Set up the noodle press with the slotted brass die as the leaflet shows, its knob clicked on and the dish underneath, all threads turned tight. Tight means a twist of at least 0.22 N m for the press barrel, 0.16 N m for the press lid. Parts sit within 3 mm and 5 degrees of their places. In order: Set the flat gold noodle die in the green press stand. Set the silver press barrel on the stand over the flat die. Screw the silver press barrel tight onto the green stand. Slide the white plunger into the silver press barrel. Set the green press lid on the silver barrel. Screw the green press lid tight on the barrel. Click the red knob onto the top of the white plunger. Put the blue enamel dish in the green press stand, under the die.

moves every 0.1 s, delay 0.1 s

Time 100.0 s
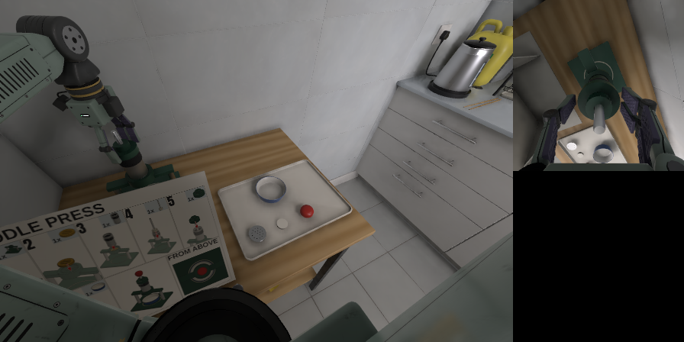C547 R414588349500600500503500600074e415542260 E474547

R500500500500529500500
R500500500500549500500
R500500500500559500500
R500500500500560500500
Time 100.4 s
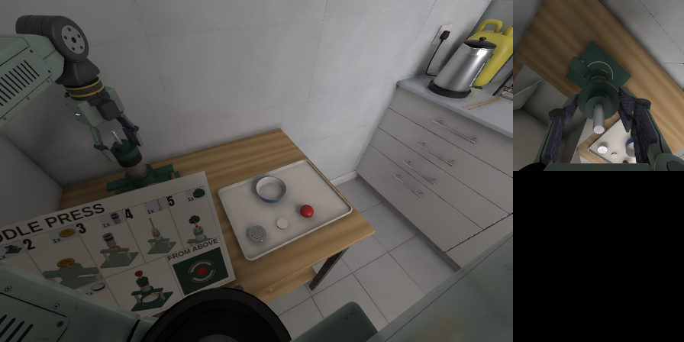C547 R414588349500600500560500580064e413546261 E474547

R500500500500561500500
R500500500500559500490
R500500500500561500500
R501500500500561500500e499504502
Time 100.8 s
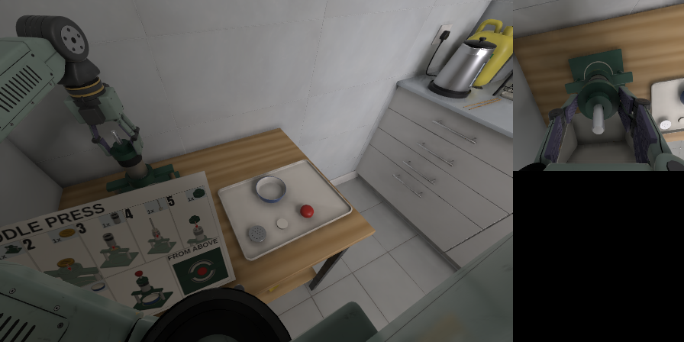C547 R414588349500600500600500504064e412551262 E474547

R501500500500561500500e500500500
R500500500500561500500
R500500500500562500500e499503501
R500500500500560500500e501496499
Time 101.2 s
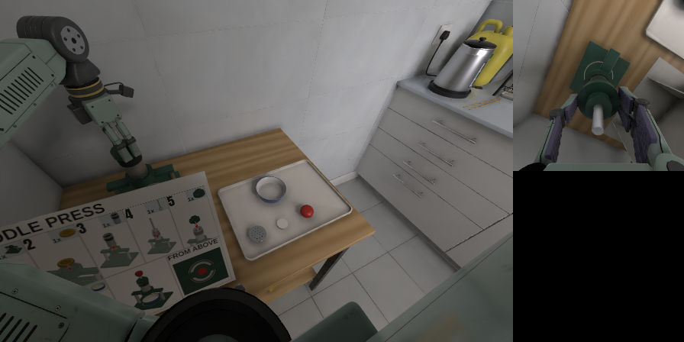C547 R414588349500600500564500423064e411552262 E474547

R500500500500560500500
R500500499500561500500e499503500
R500500499500560500500e501497499
R500500500500560500500
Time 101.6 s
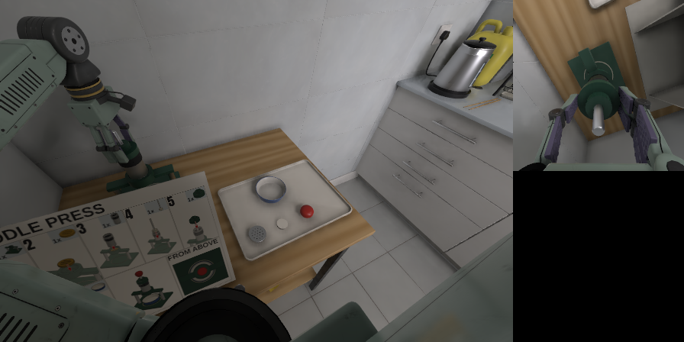C547 R414588349500600500481500402064e411552262 E474547

R500500500500561500500e500500500
R500500500500561500500e501496498
R500500499500562500500
R500500500501558500500
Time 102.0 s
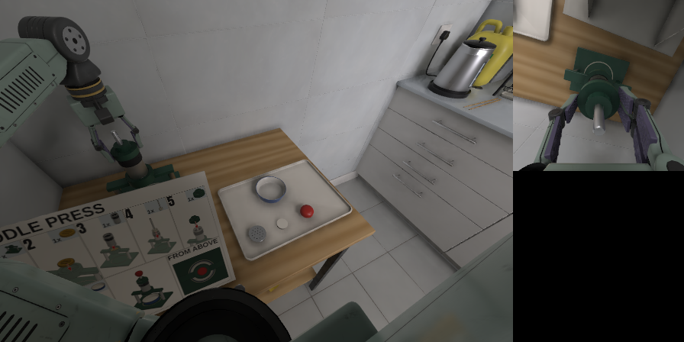C547 R414588349500600500412500453064e411552262 E474547

R500500500500537501500
hold
hold
hold
